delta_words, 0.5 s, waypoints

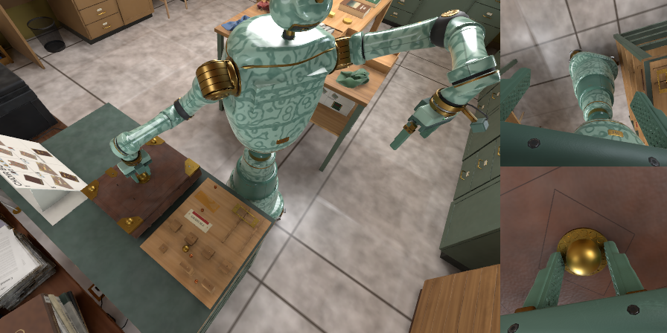R -374 911 519, 0 100 0, 70 0 71, 45. L 502 500 443, 0 100 -1, -91 0 -42, 110. Base. Camera 1008, 7 84 54, 100 -8 0

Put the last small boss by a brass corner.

R right 2 up 41 near 3 ccw 12 L right 0 tipaway 0 B500500500
